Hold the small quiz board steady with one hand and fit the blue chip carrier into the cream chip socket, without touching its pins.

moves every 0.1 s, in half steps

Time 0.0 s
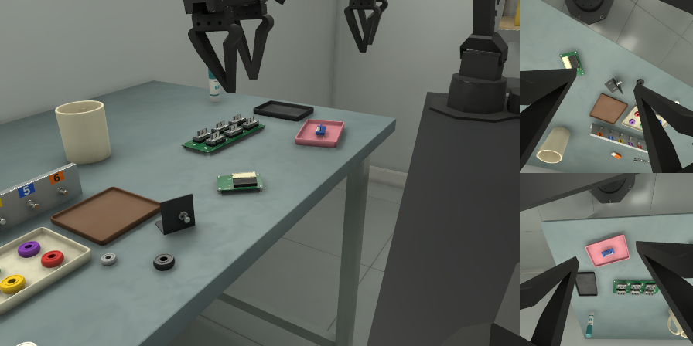C525 R543537448502600501463502407066 L493536382501600498462499407066

R500480500497500505460 L500486502505500503500
R498484500499506504460 L497490505504498499500
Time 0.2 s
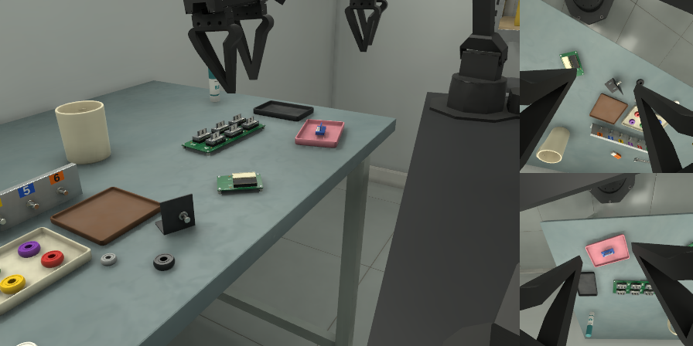C525 R543537448502600501463502407042 L493536382501600498462499407066

R494488501501514504460 L494496511505494495500
R485498505505530503487 L486510523506488489500
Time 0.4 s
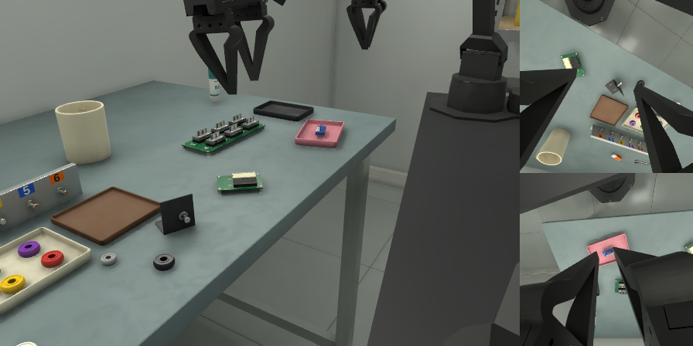C525 R543537448502600502459503409015 L493537383503600498463500407066

R473512509511548502500 L473526538504480481500
R460526514517566503500 L461540550505474475500
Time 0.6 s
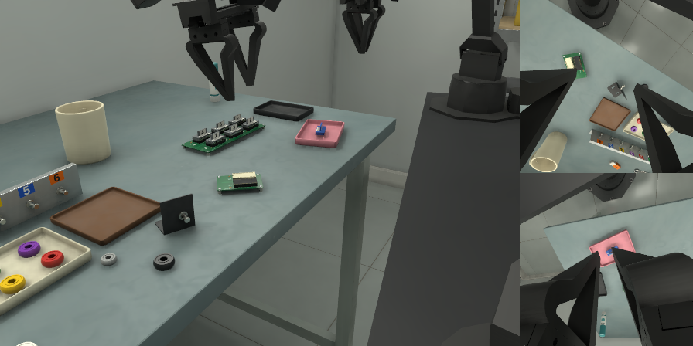C525 R542539449503600506447507415015 L491540386509600499468502405066

R449538520524580506500 L455552562504472469500
R440550524526586507500 L454558566504470469500
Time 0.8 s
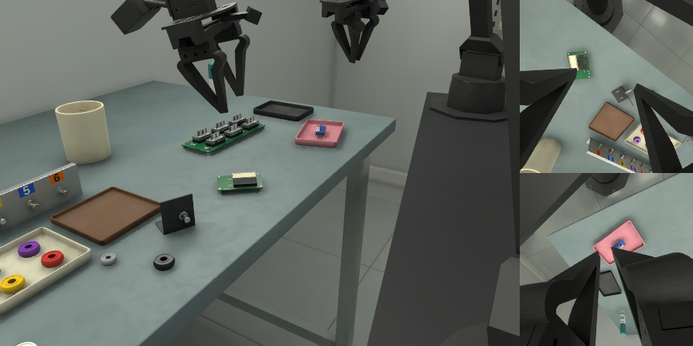C525 R538544450505599513429512430015 L488546390518598500475504403066

R438556525529588511500 L454562568502470467500
R440562526529588515500 L458566565502472467500
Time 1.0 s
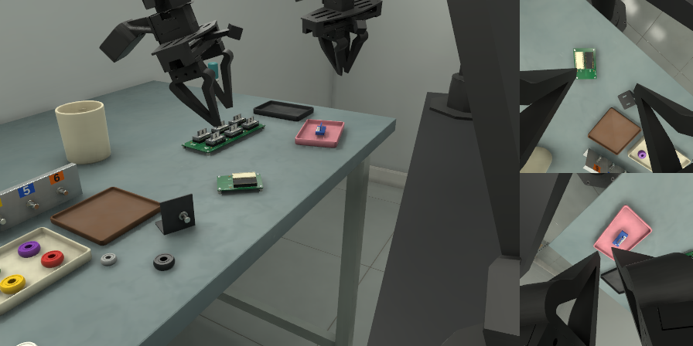C525 R534550452507598520414516451015 L485552395527596501484506402066

R446564527530588519500 L463570562500472467500
R454564525529584521500 L470570555500474467500
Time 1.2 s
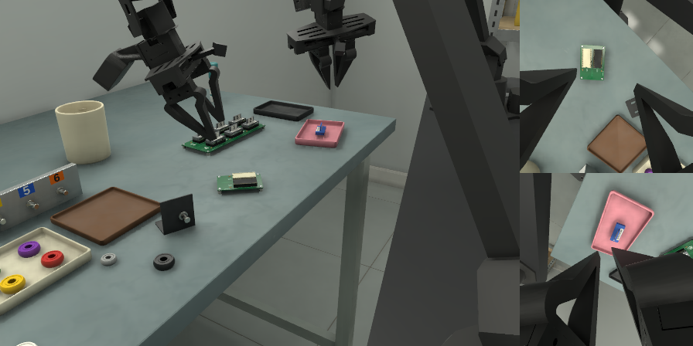C525 R530556454509596527405516475015 L482559400536593502491505401066

R462560524527578521500 L479568547498474468500
R472554522523568522500 L485560538499476472500
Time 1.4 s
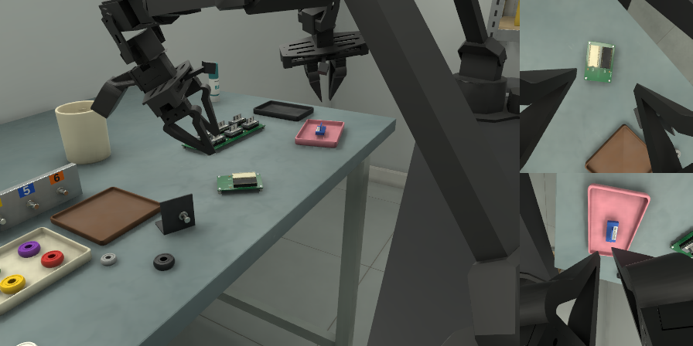C525 R528563456511594533401512497015 L481566403544590503498504400066

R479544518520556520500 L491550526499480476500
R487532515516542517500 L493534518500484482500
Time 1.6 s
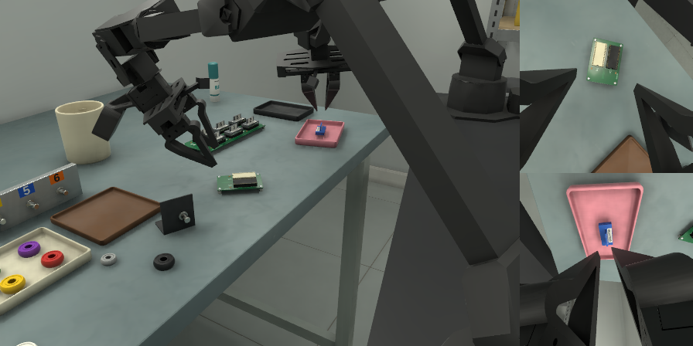C525 R527567457512592537401507513015 L481571405550586504504502400066

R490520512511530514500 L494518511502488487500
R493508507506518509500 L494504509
